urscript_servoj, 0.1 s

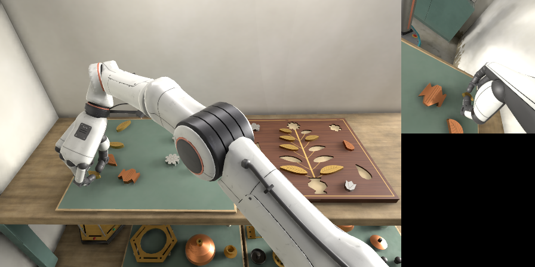R joints -54 61 41 3 107 -160, 366 650 38, 4 20 -98, -99 14 -1, 3, tips 24 48 155, 26 81 158, 9 64 91, -14 60 81, -31 59 73. Torso joints 377. Base. Camera -35 213 605, 74 19 -65, 22 -97 -4
servoj([-0.9469, 1.0586, 0.7188, 0.0551, 1.8651, -2.7964])
rq_move(249)
set_thumb([0.024, 0.048, 0.155])
set_index([0.026, 0.081, 0.158])
set_middle([0.009, 0.064, 0.091])
set_ring([-0.014, 0.060, 0.081])
set_little([-0.031, 0.059, 0.073])
set_torso([0.377])
set_base([0.000, 0.000, 0.0000])

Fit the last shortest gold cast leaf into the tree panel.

servoj([-0.8889, 0.9666, 0.8676, 0.1245, 1.7472, -2.7212])
rq_move(255)
set_thumb([0.025, 0.058, 0.151])
set_index([0.027, 0.072, 0.153])
set_middle([0.009, 0.063, 0.090])
set_base([0.000, 0.000, 0.0002])
